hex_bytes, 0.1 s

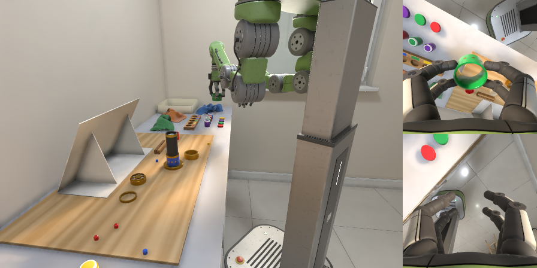R 283 310 1407, 0 100 0, 75 0 67, 52, tips 18 -34 146, 18 34 147, -18 34 147, -18 -34 147. L 84 228 1236, 0 100 0, 26 0 -96, 42, tips 18 30 131, 18 -28 130, -18 -27 131, -18 29 131. Base. Camera 1260, -1 34 94, 100 2 0

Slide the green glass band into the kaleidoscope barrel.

80080080080080080096A800800800800800800800800800800800800800800800800800800C9180080080080080080080080080080080080079B85889B
